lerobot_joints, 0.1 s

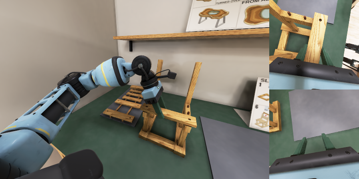R joints 104 57 -50 139 -108 96 57, 456 -214 150, 55 16 -82, 27 -96 -1, 52. L joints 130 54 -77 109 -71 80 -16, 501 182 184, 13 -45 -88, -96 -28 0, 45. Torso joints 343. Base. Head 43 26. Camera 202 63 434, 66 61 -44, 68 -73 0
{"right_j1.pos": 104.1, "right_j2.pos": 57.3, "right_j3.pos": -50.0, "right_j4.pos": 139.1, "right_j5.pos": -107.9, "right_j6.pos": 95.9, "right_j7.pos": 57.3, "right_grip.pos": 47, "left_j1.pos": 129.6, "left_j2.pos": 54.3, "left_j3.pos": -76.6, "left_j4.pos": 109.0, "left_j5.pos": -70.6, "left_j6.pos": 80.1, "left_j7.pos": -16.4, "left_grip.pos": 41, "t1.pos": 342.5, "forward.pos": 0.0, "left.pos": 0.0, "turn_left.pos": 0.0, "pan.pos": 43.1, "tilt.pos": 26.1}

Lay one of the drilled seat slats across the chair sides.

{"right_j1.pos": 104.1, "right_j2.pos": 57.3, "right_j3.pos": -50.0, "right_j4.pos": 139.1, "right_j5.pos": -107.9, "right_j6.pos": 95.9, "right_j7.pos": 57.3, "right_grip.pos": 47, "left_j1.pos": 129.1, "left_j2.pos": 54.5, "left_j3.pos": -76.7, "left_j4.pos": 109.3, "left_j5.pos": -71.0, "left_j6.pos": 79.6, "left_j7.pos": -16.4, "left_grip.pos": 32, "t1.pos": 342.5, "forward.pos": 0.0, "left.pos": -0.2, "turn_left.pos": 0.0, "pan.pos": 42.9, "tilt.pos": 26.1}
